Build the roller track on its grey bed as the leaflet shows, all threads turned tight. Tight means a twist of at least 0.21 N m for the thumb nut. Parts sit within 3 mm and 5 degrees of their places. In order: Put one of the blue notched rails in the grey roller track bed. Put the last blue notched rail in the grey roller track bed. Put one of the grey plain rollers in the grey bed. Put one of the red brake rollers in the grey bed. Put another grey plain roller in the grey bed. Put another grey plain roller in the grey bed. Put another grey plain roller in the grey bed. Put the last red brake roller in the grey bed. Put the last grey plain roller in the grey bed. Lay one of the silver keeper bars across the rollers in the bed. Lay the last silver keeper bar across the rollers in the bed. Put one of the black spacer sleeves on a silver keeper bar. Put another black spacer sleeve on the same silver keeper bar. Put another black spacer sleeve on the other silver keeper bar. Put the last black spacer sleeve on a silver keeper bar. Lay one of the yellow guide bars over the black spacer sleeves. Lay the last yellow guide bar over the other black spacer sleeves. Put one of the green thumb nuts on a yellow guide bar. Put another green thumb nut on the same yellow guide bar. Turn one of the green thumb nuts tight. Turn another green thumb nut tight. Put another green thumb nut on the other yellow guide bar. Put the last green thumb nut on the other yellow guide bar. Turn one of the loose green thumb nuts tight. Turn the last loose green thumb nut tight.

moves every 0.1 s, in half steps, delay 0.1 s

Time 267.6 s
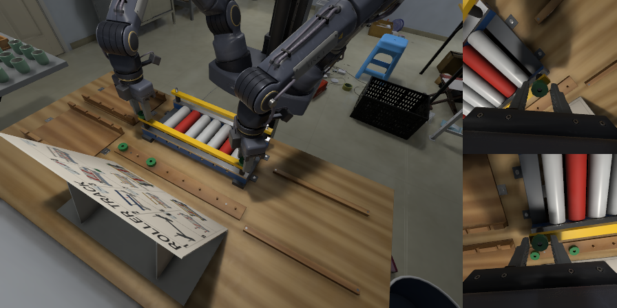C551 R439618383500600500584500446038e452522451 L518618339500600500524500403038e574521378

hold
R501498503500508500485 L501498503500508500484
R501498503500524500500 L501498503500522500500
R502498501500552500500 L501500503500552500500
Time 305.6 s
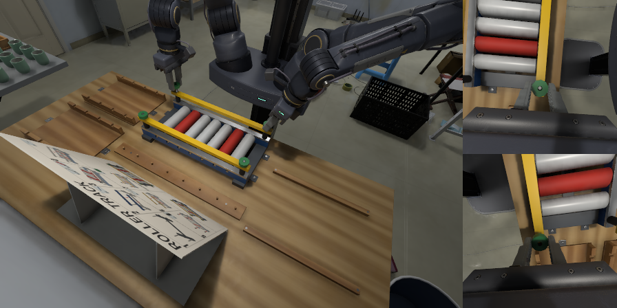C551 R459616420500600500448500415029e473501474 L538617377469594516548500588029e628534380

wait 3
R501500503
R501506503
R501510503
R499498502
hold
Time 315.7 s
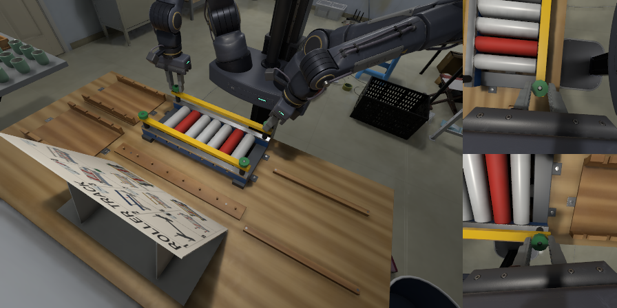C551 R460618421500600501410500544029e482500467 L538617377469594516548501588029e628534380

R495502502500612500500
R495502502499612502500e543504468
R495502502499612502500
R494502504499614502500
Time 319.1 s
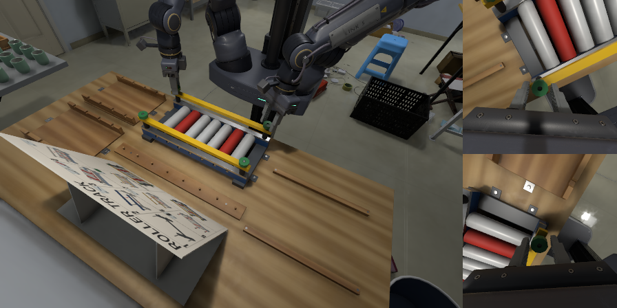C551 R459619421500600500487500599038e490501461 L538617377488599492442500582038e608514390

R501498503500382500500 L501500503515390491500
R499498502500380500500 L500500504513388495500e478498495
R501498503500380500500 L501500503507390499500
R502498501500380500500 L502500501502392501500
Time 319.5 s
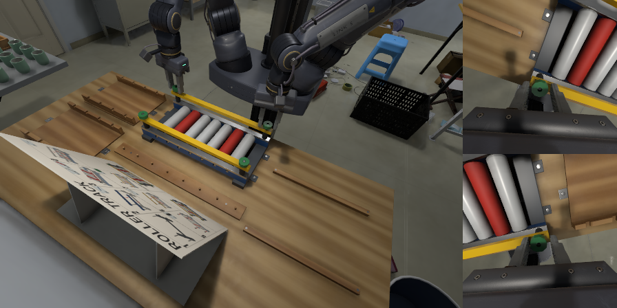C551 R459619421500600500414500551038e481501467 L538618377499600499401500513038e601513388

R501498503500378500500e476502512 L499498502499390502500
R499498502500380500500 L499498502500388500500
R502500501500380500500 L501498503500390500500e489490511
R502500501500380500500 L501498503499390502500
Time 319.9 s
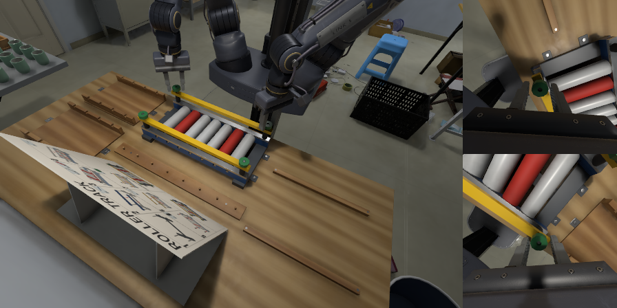C551 R459618421500600500406500466038e476501470 L538618377500600500423500437038e598510391

R501498503500380500500 L501500503499390502500
R499498502500382500500 L502500501500396500500
R499498502500380500500 L500498500500432500500
R502498501500380500500 L500498500500474500500
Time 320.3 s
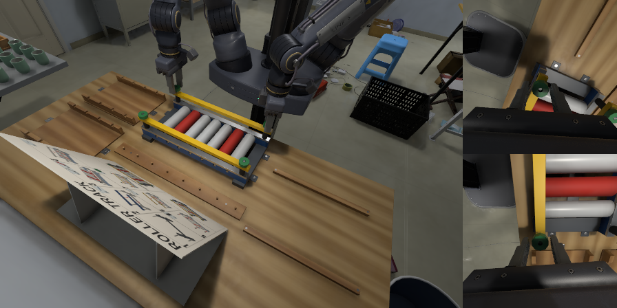C551 R459618421500600500468500405038e470502473 L538618377499600499492499400038e595508394

R502498501500378500500
R502498501500380500500
R501498503498378499500
R501498503500386500500e489504506
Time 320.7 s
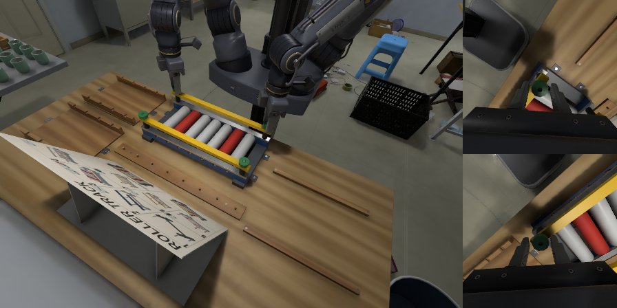C551 R459618420500600500555500416038e466504475 L538618377499600500504500400038e595508395

R501498503500426500500
R502498501500470500500
hold
hold
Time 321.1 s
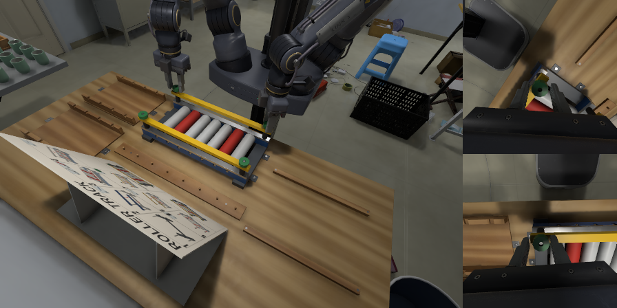C551 R459618421500600500591500458038e464504476 L538618377500600500504500400038e595508395

R502500501500518500485 L501498503500516500485
R502500501500538500500 L501498503500536500500
R500498500498572499500 L502500501500570500500e512510486
R499498502500602500500 L501500503500602500500
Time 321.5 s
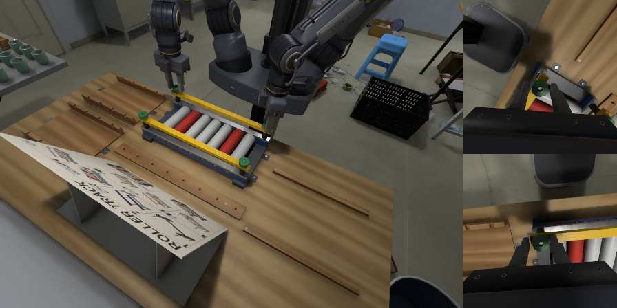C551 R459618421500600500584500447038e465504476 L538618377500600500491500400037e595508395

R501500503500616500500 L501500503500618500500
R500500506500620500500 L501500503500620500500
R500500504502618501500 L501500503500618500494e517518479
R500500504502620501494 L501500503500620500500
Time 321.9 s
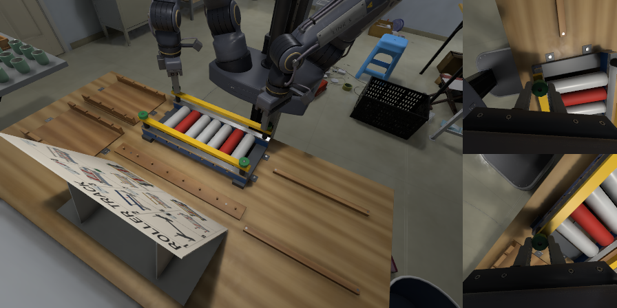C551 R460618420500600499519499402027e468503475 L538618377500600500421499439027e598510391

R498500504500622500500e526494485 L501500503500622500500
R498500504500620500500 L501500503500622500500
R498500504502620501500 L501500503500620500500
R498500504500622500500 L501500503500622500500e519524475
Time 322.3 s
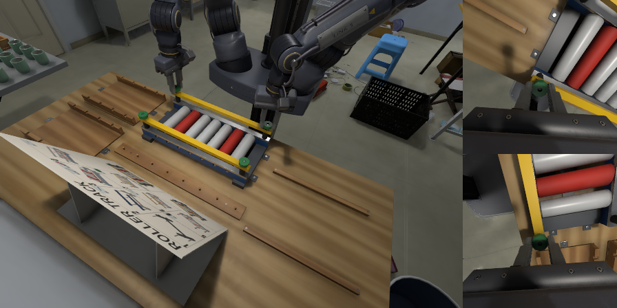C551 R460618420500600500436500423027e473502472 L538618377499600500403500523027e602514387

R498500504500622500500 L501500503500622500500
R498500504500620500500 L501500503500620500500
R498500504500622500500 L501500503500622500500e517528475
R497500503500622500500 L499500502500620500500
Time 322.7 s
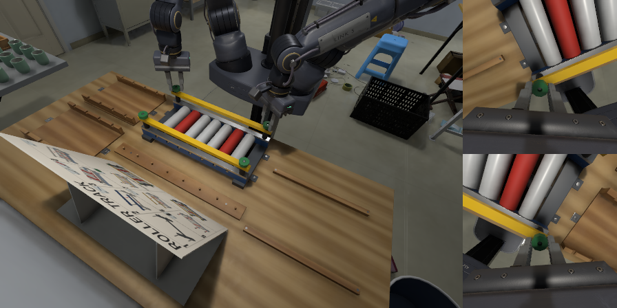C551 R460618420500600500400500502027e478501469 L538618377499600500457500590027e605518383

R497500503500622500500 L501500503500620500500
R497500503500620500500e539500475 L501500503498620499500e517534475
R497500503500618500500 L501500503498620499500
R497500503500622500500 L501500503500622500500
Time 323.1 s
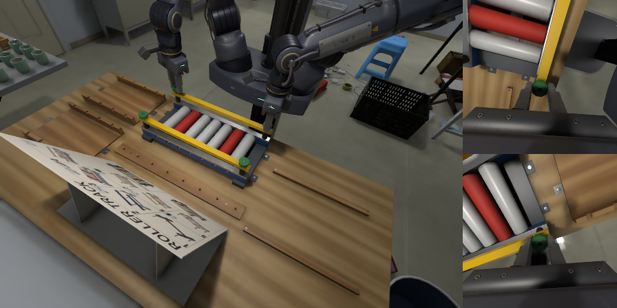C551 R460618420500600500440500580027e485500465 L538618377499600500544501590027e609525378

R497500503500622500500 L501500503500620500500e515540474
R497500503500618500500 L501500503500618500500
R496500505500622500500e554512464 L501500503500622500500
R496500505500622500500 L501500503500622500500
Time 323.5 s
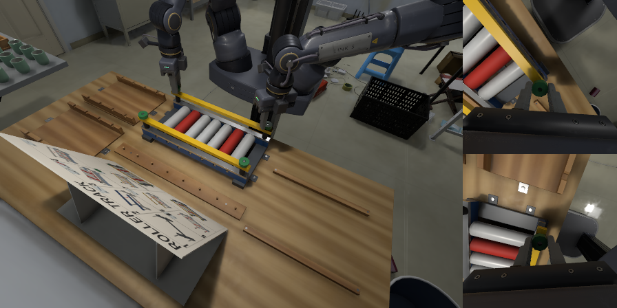C551 R460618420501600500525500597027e494501459 L538618377499600500598501522027e612533372

R496500505500620500500 L501500503500620500500e509542478
R496500505502610501500 L501500503500610500500
R496498505502570501500 L501500503500570500500
R496498505502524501500 L501500503500524500500
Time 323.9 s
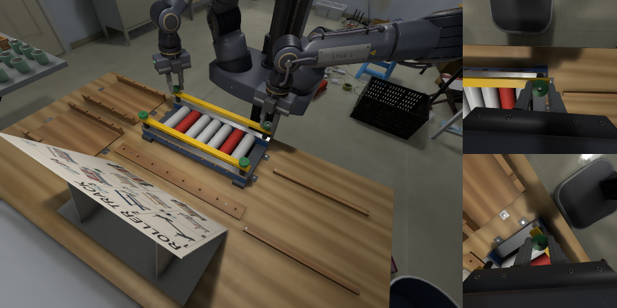C551 R460618420501600499591500542027e506504451 L538618377499600500579500439027e614541368

hold
hold
R499500502500500500500 L501500503500500500500
hold
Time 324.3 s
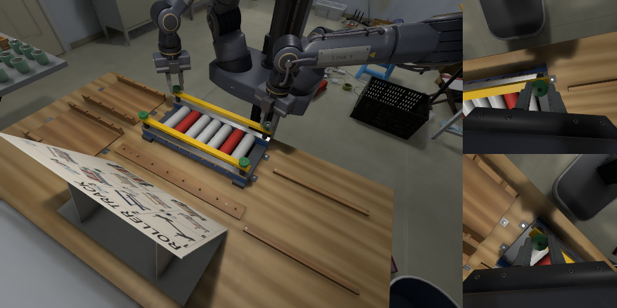C551 R460618420501600499595500532027e507505450 L538618377499600500572500430027e614542368

hold
hold
R499500502500500500500
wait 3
R499500502500498500511 L501500503500496500511
R498498504500484500500 L501500503500484500500
R498498506502464501500 L501500503500464500500
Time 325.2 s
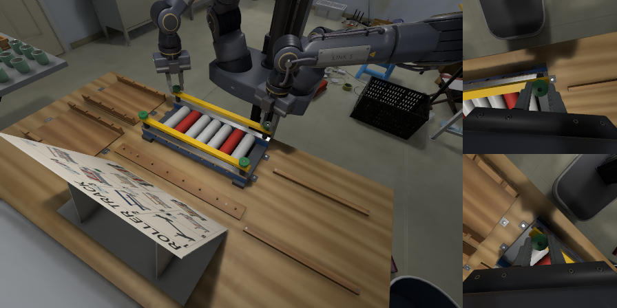C551 R460618420501600499594500533027e507505450 L538618377499600500573500431027e614542368

R498500506502428501500 L501500503500428500500
R500500504500398500500 L498498504500396500500e491468516
R498498504498382499500 L498498504500382500500
R499498502500382500500 L499498502500382500500
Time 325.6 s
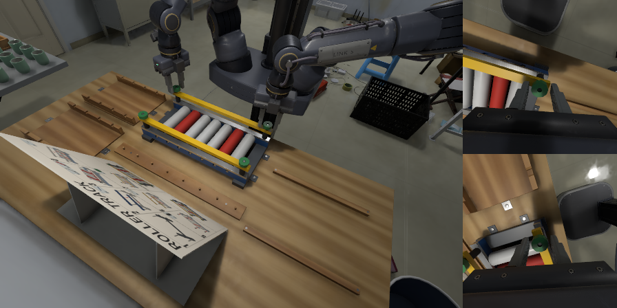C551 R459618421500600500559500581038e501503455 L538618377499600500599501484038e613537370

R502498501500382500500 L501498503500380500500e488464519
R501500503500380500500 L502498501500380500500
R501500503500380500500 L501500503500380500500
R499498502500382500500 L499498502500380500500e485468522
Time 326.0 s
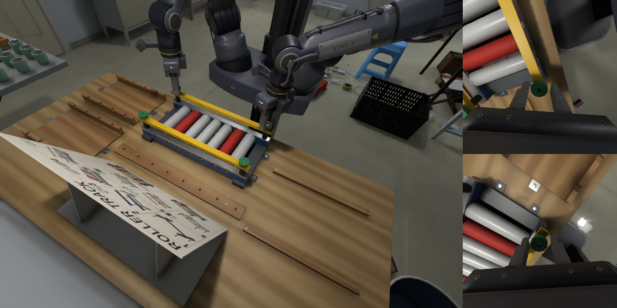C551 R460618421500600500474500596038e489500462 L538618377500600499574501567038e611529375

R499498502500380500500 L499498502500380500500
R501500503500380500500 L499498502500380500500
R501500503500378500500 L499498502500378500500e485474522
R501498503500380500500 L502498501500378500500
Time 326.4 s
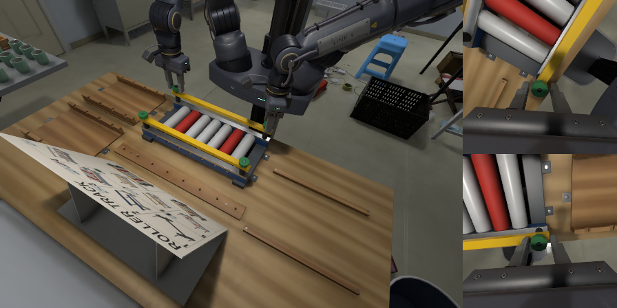C551 R459618421500600500408500540038e481500467 L538618377500600499495501600038e607521380

R502498501500378500500 L502500501500378500500
R499498502500380500500e479504509 L501498503500378500500e483478519
R499500502500378500500 L499498502499378502500
R502500501500378500500 L501500503499378502500
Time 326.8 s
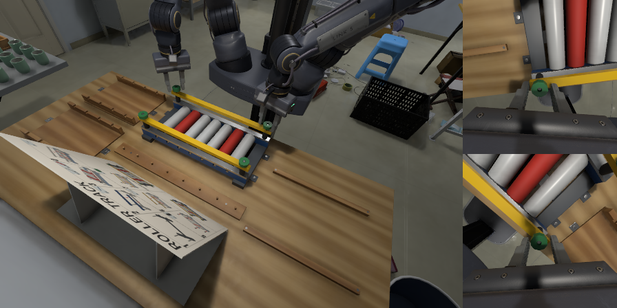C551 R459618421500600500412500453038e475501471 L538618377500600500418500557038e603516385

R501500503500380500500 L501500503500380500500
R501498503500378500500 L501498503500378500500e486486514
R502498501500382500500 L500498500500382500500
R502498501500380500500 L502498501502378501500
